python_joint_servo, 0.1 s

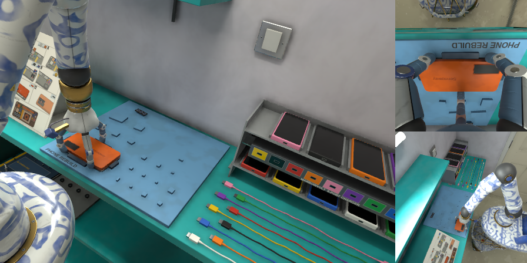R joints 13 27 37 133 -36 29 -6, 379 109 833, 3 -1 -100, 51 86 1, 107, tips 0 -62 147, 52 28 147, -55 31 147. Torso joints 504. Base. Camera -34 -390 1375, 76 30 -57, 47 -87 17
arm.servo_j([0.227, 0.467, 0.640, 2.316, -0.633, 0.503, -0.110])
arm.gripper.move(0.107)
arm.move_thumb(0.000, -0.062, 0.147)
arm.move_index(0.052, 0.028, 0.147)
arm.move_middle(-0.055, 0.031, 0.147)
torso.move(0.504)
base.move(0.000, 0.000, 0.000)

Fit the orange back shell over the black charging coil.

arm.servo_j([0.226, 0.465, 0.642, 2.316, -0.631, 0.505, -0.110])
arm.gripper.move(0.093)
arm.move_index(0.050, 0.028, 0.147)
arm.move_middle(-0.053, 0.030, 0.147)
